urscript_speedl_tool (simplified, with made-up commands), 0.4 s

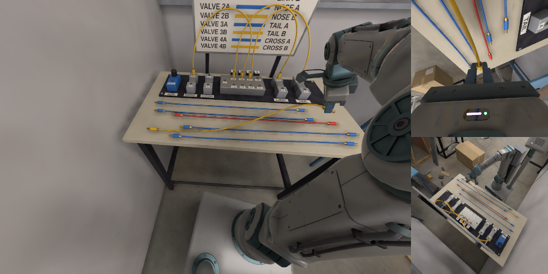R 435 321 378, 46 88 7, 33 -24 91, 13. Base. Camera 454, 0 79 61, 100 0 0

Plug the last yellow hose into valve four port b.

speedl(in_tool([0.084, 0.106, -0.059, -0.03, 0.38, 0.57]), a=5)
rq_move(254)
set_base([0.000, 0.000, 0.000])
